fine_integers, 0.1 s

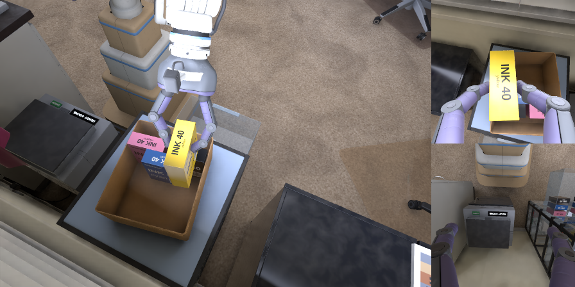R 281 13 617, 0 0 -100, 0 100 0, 126, tips 0 -74 146, 0 74 147. L 571 591 649, 56 15 -82, 24 -97 0, 29, tips 0 23 146, 0 -23 147. Camera 736 716 1028, -44 -16 -88, -42 91 4
28139,1308,61733,3,-31398,38,12610,0,-7441,14611,0,7365,14673,57054,59061,64887,-28978,-3574,-9233,2935,0,2339,14590,0,-2256,14651

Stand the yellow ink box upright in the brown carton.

28132,1328,61736,-6,-31387,27,12610,0,-7436,14613,0,7360,14675,60780,55412,64377,-29092,-2998,-9378,1469,0,1295,14284,0,-750,14152
